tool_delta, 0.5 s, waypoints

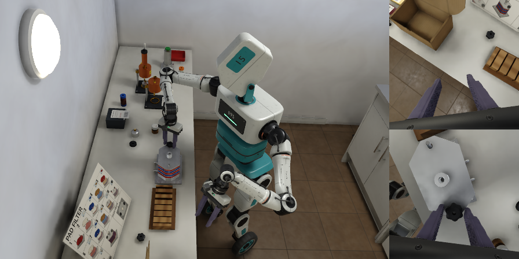R -39 1423 1405, 0 100 0, -89 0 46, 48. L 137 1348 874, -31 91 -27, -67 0 74, 60. Base. Camera 1553, 5 68 73, 100 -7 0

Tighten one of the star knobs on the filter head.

R500500500500500500460 L500500500 B500500500
